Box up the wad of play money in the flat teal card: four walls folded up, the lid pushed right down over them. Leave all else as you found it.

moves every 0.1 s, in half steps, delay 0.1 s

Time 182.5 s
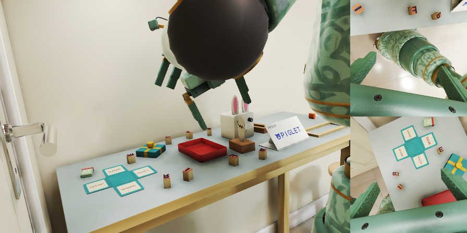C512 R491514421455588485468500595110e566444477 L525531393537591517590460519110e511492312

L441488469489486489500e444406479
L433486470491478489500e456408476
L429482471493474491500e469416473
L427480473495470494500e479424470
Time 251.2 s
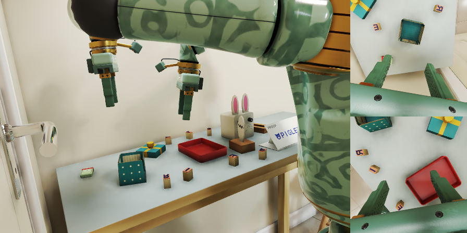C512 R505538438482598498487500599075e561475491 L455521415500600500512500401061e477476347

R584436542502500482500
R582438542502500482500
R574446537502500484500
R559456529503500486500
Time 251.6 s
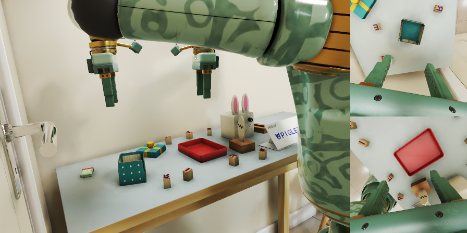C512 R522525446494600499487500599075e574464498 L455520415500600500512500401061e477476347

R534474517
hold
hold
hold
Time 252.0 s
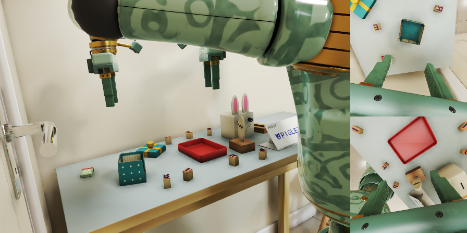C512 R528521449499600500487500599075e580460500 L455521415500600500512500401061e477476347

L533498487
L562498476
L570498471
L560500476
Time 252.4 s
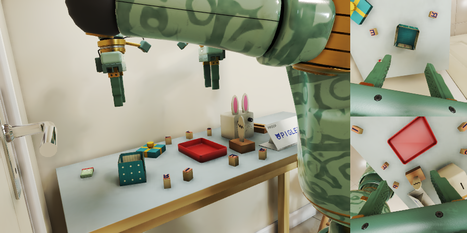C512 R528521449499600500487500599075e580460500 L463520412499600500512501401061e477476343

L539500484
hold
hold
hold
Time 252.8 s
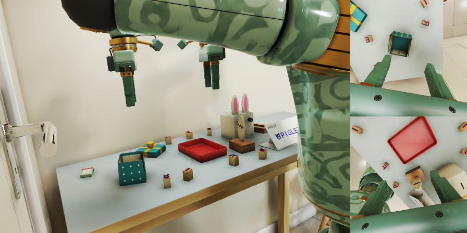C512 R528521449499600500487500599075e580460500 L469521410500600500512500401061e477474338

hold
B500500499
B500499492
B500496480
B499493464
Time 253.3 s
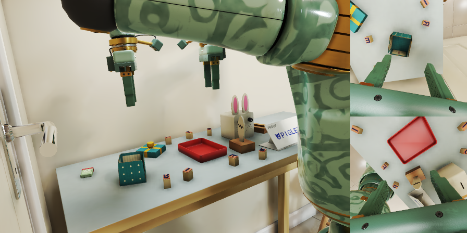C512 R528521450499600500487500599075e580460500 L470521410500600500511500401061e477474339

B499491450
B499490439
B498488431
B498487426
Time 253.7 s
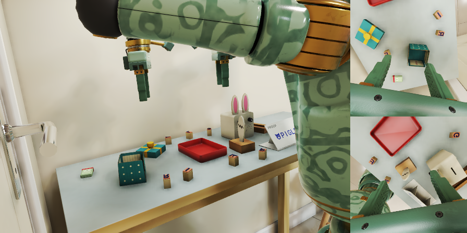C512 R541521463499600500501500600075e599460505 L478521431500600500498500400061e475475359

B498486424
B498487427
B498488432
B499490440
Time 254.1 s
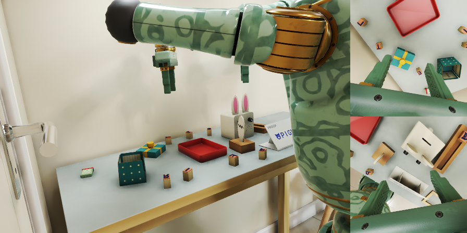C512 R565521479499600500522500598075e631460508 L496521462500600500476500403061e479474392

B499491451
B499493465
B500496480
hold
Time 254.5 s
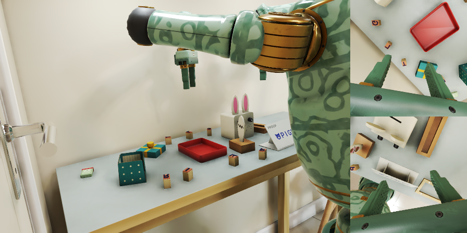C512 R583521487499600500536500593075e652460506 L512521480500600500462500407061e485474413

hold
hold
hold
hold
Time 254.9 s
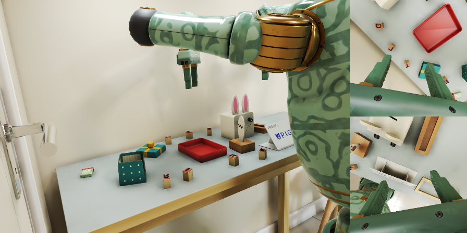C512 R584521487499600500537500593075e654460505 L513521481500600500461500408061e485474415

hold
hold
L482506488500488500492
L464514476500474500500
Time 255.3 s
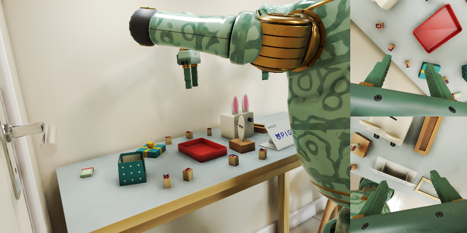C512 R584521487499600500537500593075e654460505 L513521481500600500462500408061e485475415

L449522470500464500500
L447524466500462500500
L445524467500462500500
L447522466498462501500
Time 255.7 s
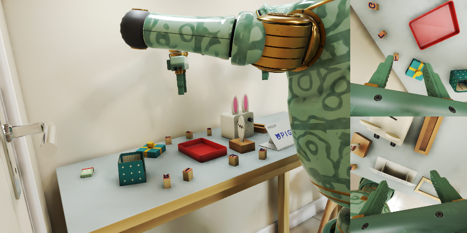C512 R584521487499600500537500593075e654460505 L503525475500600501486501401053e481477408

L447522466498462501500
L445522467500460500500
L445522467500460500500
L445522467500462500500
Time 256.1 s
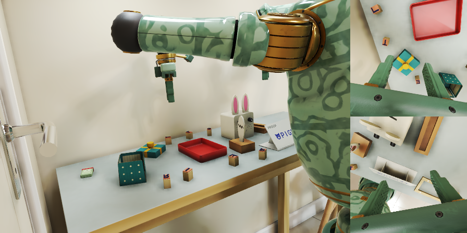C512 R584521487499600500537500593075e654460505 L491530468501600500515500401053e478479398

L445522467500462503500
L445524467500462503500
L447524466500462500500
L445522467500462500500
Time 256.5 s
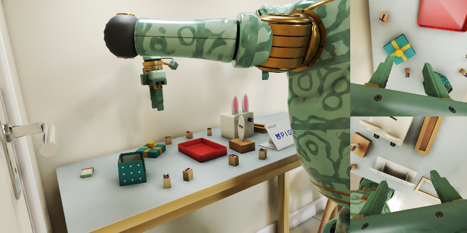C512 R584521487499600500537500593075e654460505 L480536462500600500541500409053e475482390

L445522467498460501500
L447522469498462501500
L447522469500462500500
L445522467501462502500
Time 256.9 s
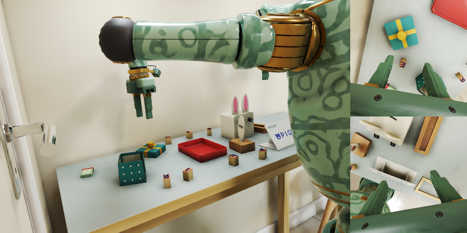C512 R584521487499600500537500593075e654460505 L468541455500600500565500424053e474485384

L444524466501460502500
L447524466500460500500
L447522469498462501500
L445522467498462501500e500504486
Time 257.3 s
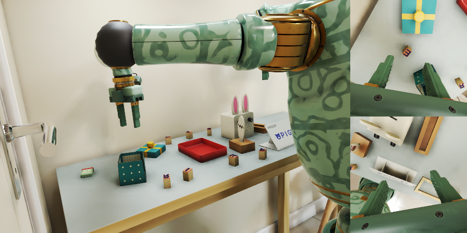C512 R584521487499600500537500593075e654460505 L457546448501600500584500446053e474487378

L445522467500462500500e501500484
L445522467501462502500
L445522467500462503500
L447524466498462501500
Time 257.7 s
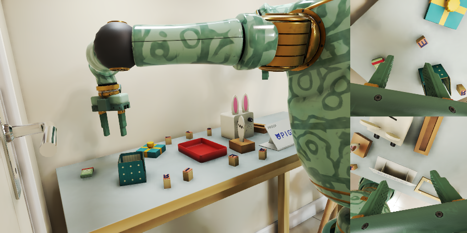C512 R584521487499600501537500593075e654459505 L445551441500600500596500471053e474488376

L447524469500462500500
L445522467501460502500
L445522467500460503500
L447522469500462503500
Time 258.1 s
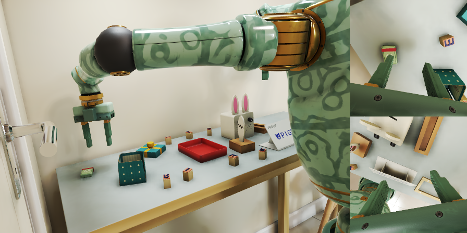C512 R584521487499600500537500593075e654460505 L434556435500600500600500499053e474490375

L451522471500466500500
L458516475500472500500
L477508484501484502500
L494502495500494503500
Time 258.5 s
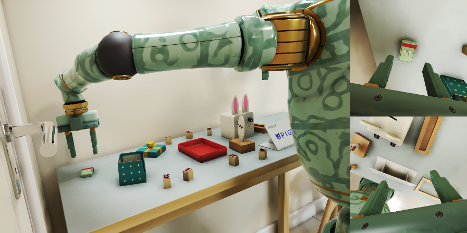C512 R584521487499600500537500593075e654459505 L424560429501600500598499521053e474492378

hold
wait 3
L500498500
hold
L500498500
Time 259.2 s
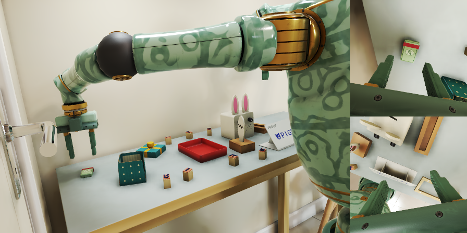C512 R584521487499600500537500593075e654459505 L424560429500600500597500523053e474493378

hold
hold
L503520500
L503542500502498499500
L501552502
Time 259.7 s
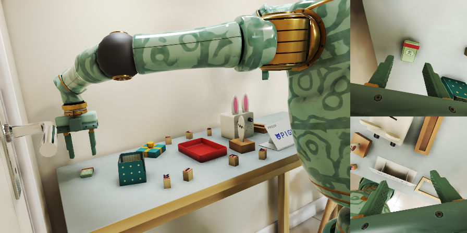C512 R584521487499600500537500593075e654459505 L424561429500600500597500522053e474493378

L501550502
L503544500
L503534500
L502520499
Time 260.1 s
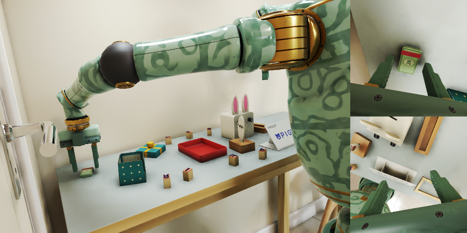C512 R584521487499600500537500593075e654459505 L424572430500600500597500523053e474497381

hold
hold
hold
L500498500
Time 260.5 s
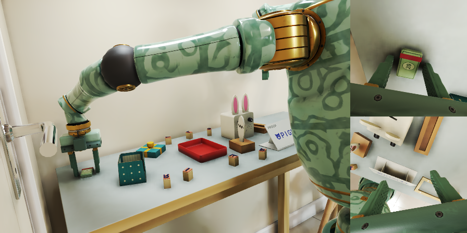C512 R584521487499600500537500593075e654459505 L424575430500600500597500523053e474499381

L500498500500500500479
hold
hold
hold
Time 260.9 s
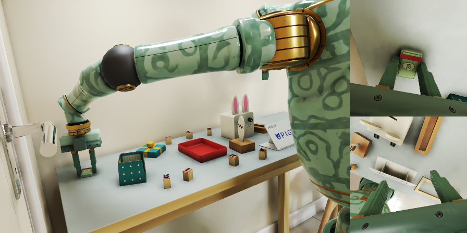C512 R584521487499600500537500593075e654459505 L424575430500600500597500523034e474499381

L502494499
L504464499e498478490
L512432496500496500500
L531422488500484500500
L549430480500470500500
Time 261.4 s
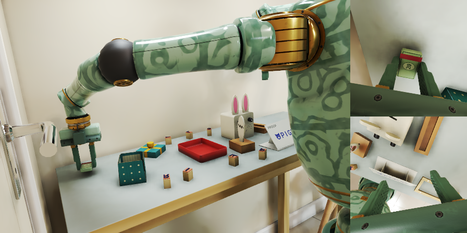C512 R584521487499600500537500593075e654460505 L425568430500600501597500524034e474495379

L568450475499460498500
L580466471497458500500
L586480469497460500500
L587486468499460498500
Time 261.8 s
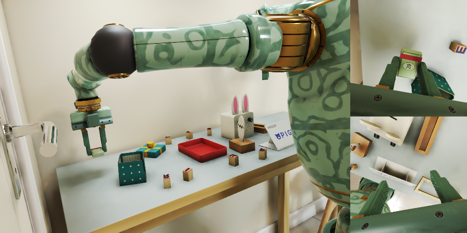C512 R584521487499600500537500593075e654460505 L438557425500600500588500548034e475491364

L587492468499460498500
L586494466499460498500
L579496469499464498500
L566496476499470498500
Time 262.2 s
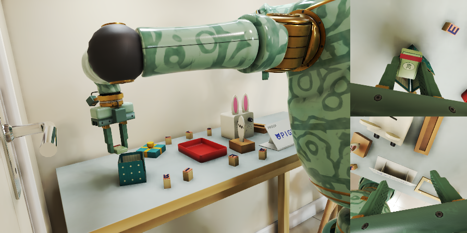C512 R584521487499600500537500593075e654460505 L456555419499600500571501570034e479493350

L540498487499482498500
hold
hold
hold
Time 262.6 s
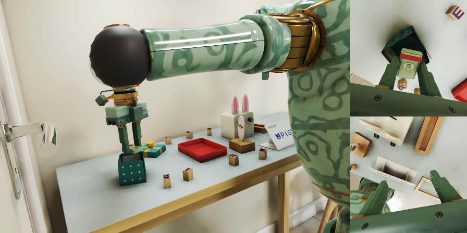C512 R584521487499600500537500593075e654460505 L464555416500600500561500580034e481495346

L495520496502500499500
L489542495502498499500
L490556497
L497558500
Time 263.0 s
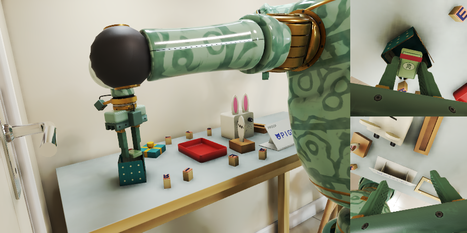C512 R584521487499600500537500593075e654460505 L463559415501600500560500580034e481495346

L502552499
L502544499
L502536499
L500530500
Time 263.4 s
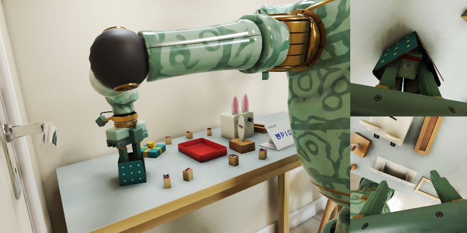C512 R584521487499600500537500593075e654460505 L463570415501600500560500580034e480495348

L500516500
hold
hold
L502498499500500500504
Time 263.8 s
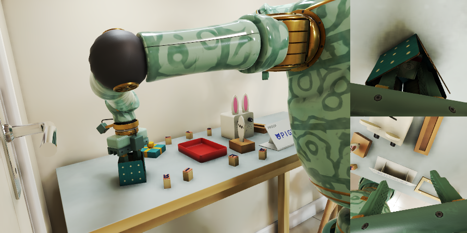C512 R584521487499600500537500593075e654460505 L463574415500600500560500580034e480496349

hold
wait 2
L500496500
L500484500
L500468500
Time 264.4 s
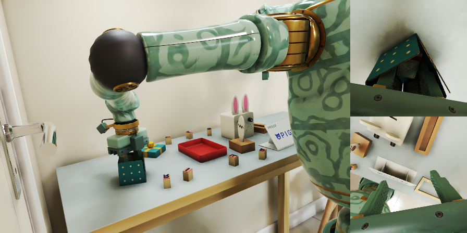C512 R584521487499600500537500593075e654460505 L463574415500600500560500580038e480496349

L502450499
L500436500
L500426500
L501428504
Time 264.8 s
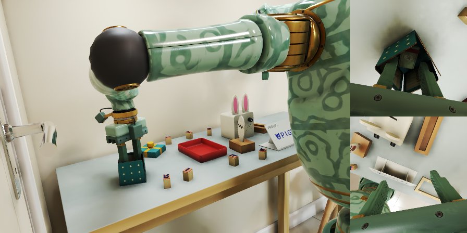C512 R584521487499600500537500593075e654460505 L463565415500600500560500580038e481495347

L505450535
L511476571
L515492595500494500500e469474588
L517496601500488500500e473468594
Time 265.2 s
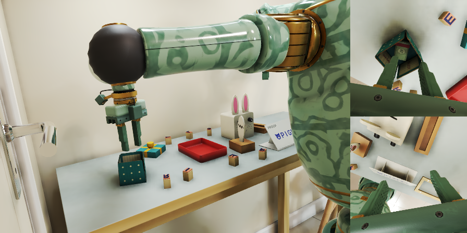C512 R584521487499600501537500593075e654460505 L464554422501600500560500580038e478493352

L517496601501484502500
L516502599500480500500
L517508601500478500500
L516514596501480502500
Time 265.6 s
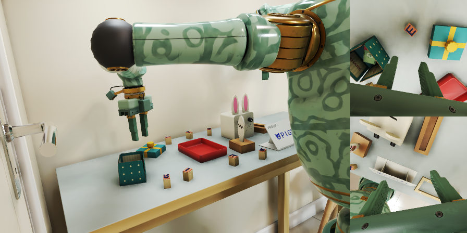C512 R584521487499600500537500593075e654460505 L467554443501600500551500586038e474487373

L514516583501484502500
L509514562503486500500
L506510533
L502502510
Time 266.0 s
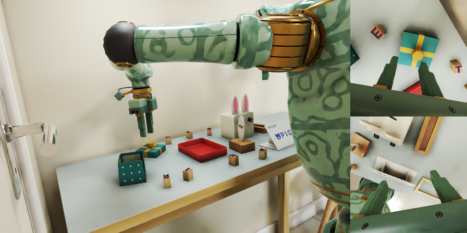C512 R584521487499600500537500593075e654460505 L470556461501600500540500592038e475487390

hold
L500498500500500500500
hold
hold
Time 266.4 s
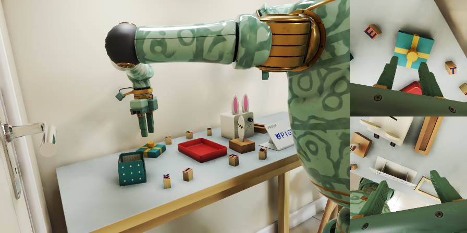C512 R584521487499600500537500593075e654460505 L470557462501600501539499592038e475487392

L502518503500500500512
L505536507
L505544507500502503500
L503542505
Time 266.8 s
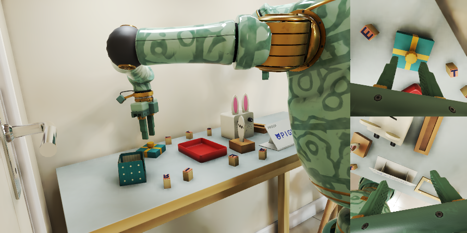C512 R584521487499600500537500593075e654460505 L471561463501600500539500592038e475488393

L502536503
L502530499
L502518499
hold
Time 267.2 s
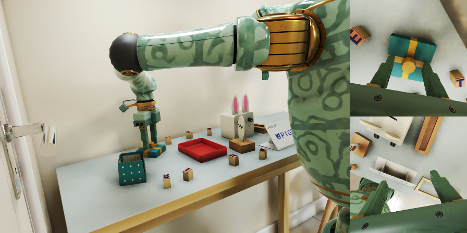C512 R584521487499600500537500593075e654460505 L471569464500600500539500592050e476492396

L500500500
hold
L499500498500500500470
L502498499
L502498499
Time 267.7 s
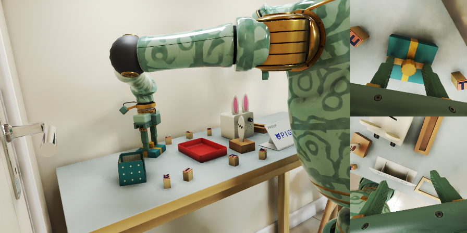C512 R584521487499600500537500593075e654460505 L471570464500600500539500592044e476492396

hold
L499494498
L499464496500500500496
L498432487500498500500
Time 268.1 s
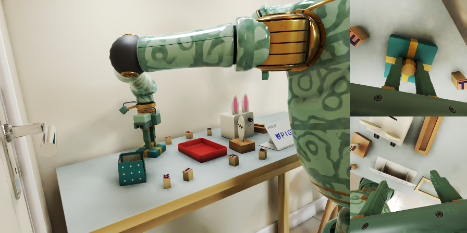C512 R584521487499600500537500593075e654460505 L471569464500600500539500592023e476492396

L494414463500486500500
L488416438500476500500
L482432415499470498500
L479450400499468498500
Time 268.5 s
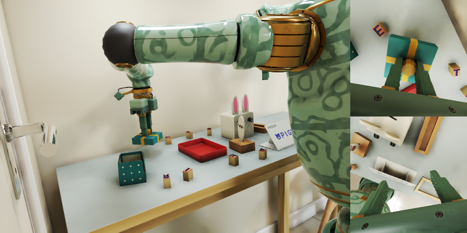C512 R584521487499600500537500593075e654460505 L469554457499600501531500595023e474486386

L479472390499468498500
L477486387497468500500
L477494387497468500500
L478498388497468500500
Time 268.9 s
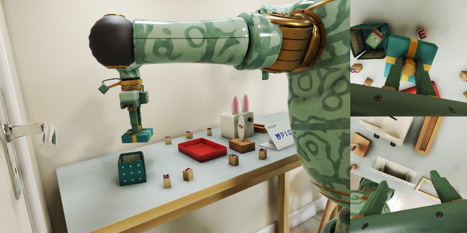C512 R584521487499600500537500593075e654460505 L465547435500600501509499600023e475488363

L480498399497472500500
L483498417500476500500
L490500448500486500500
L498500480498494501500
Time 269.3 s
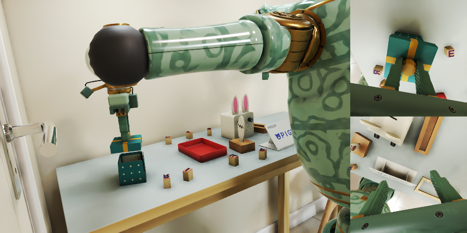C512 R584521487499600500537500593075e654460505 L461547415500600501489499599023e481495345

L500500497
hold
L500500500500500497500
L500504500505500494500
